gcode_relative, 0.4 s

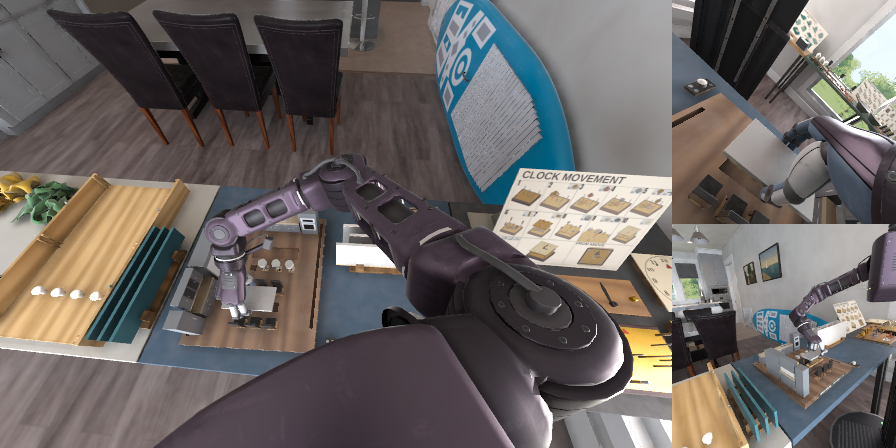R 330 107 121, 0 -1 -100, -88 47 0, 53, tips 12 6 105, 20 71 105, 5 71 105, -8 35 47, -18 34 43. Base. Head -25 58. Camera 114 -30 688, 48 -22 -85, -42 -91 0

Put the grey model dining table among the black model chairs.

G91 G1 X0.0 Y-0.5 Z-29.3 A0.3 B0.2 C0.2 S38.0
